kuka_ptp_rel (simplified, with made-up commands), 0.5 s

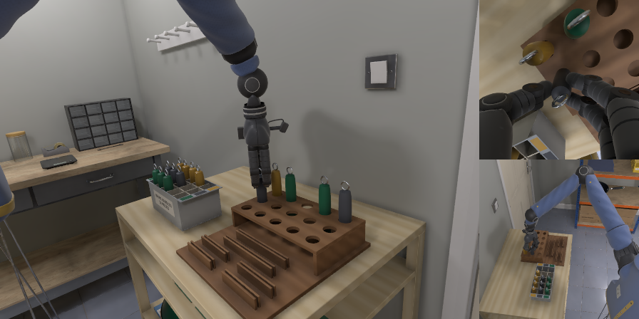R joints -35 122 15 109 -55 17 -93, 665 -570 138, 6 5 -100, -74 -66 -8, 15, tips 0 -19 176, 15 18 178, -15 18 178. Torso joints 709. Base. Camera 67 -1084 432, 68 67 -28, 68 -73 -10

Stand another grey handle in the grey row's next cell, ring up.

PTP_REL {A1 4.02, A2 0.06, A3 0.36, A4 0.25, A5 -3.49, A6 2.47, A7 -0.47}
GRIP(0.3)
SET_torso({t1 -0.8})
